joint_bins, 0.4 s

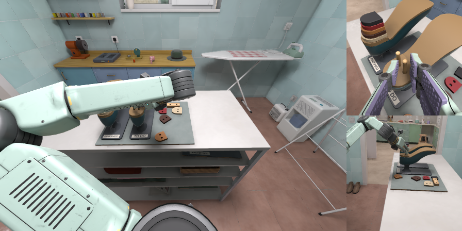R joints -72 116 71 132 109 111 -111, 657 154 1040, 45 68 -58, 83 -55 0, 21. Torso joints 605. Camera 240 2 1342, 75 2 -66, 2 -100 0

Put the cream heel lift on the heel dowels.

133 131 122 126 119 133 128 129 128
